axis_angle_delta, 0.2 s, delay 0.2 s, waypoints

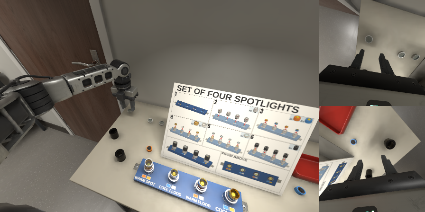R 290 -410 112, 0 0 -100, -68 -73 0, 54. L 538 303 67, -1 0 -100, -6 -100 0, 44. Base. Camera 121 23 508, 71 20 -67, 27 -96 0

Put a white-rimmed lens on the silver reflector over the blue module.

right position: 0.0 0.0 0.0; rotation: -0.27 0.63 -0.72 0.7
left position: 3.1 1.6 -2.9; rotation: 0.25 -0.75 -0.61 0.8
base: 0.0 0.0 0.1
